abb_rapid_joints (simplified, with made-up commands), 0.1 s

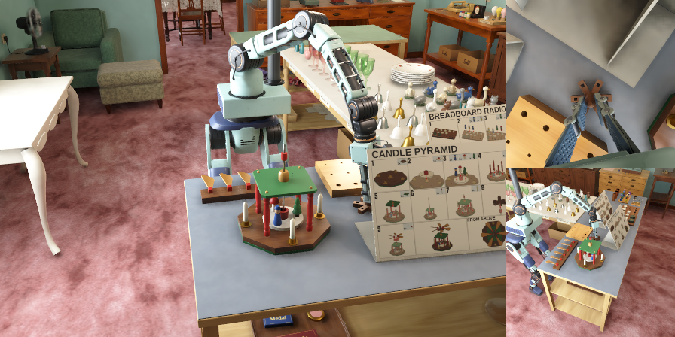R joints -33 60 -15 71 24 44 -35, 626 289 50, 12 12 -99, 71 -71 0, 20. Torso joints 358. Base. Camera 1824 -276 794, -88 14 -45, 17 99 -2
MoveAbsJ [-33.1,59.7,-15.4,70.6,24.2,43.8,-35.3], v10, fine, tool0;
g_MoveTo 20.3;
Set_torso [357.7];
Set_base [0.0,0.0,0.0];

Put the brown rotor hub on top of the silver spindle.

MoveAbsJ [-33.2,58.5,-15.6,71.1,23.9,44.4,-35.3], v50, fine, tool0;
g_MoveTo 11.4;
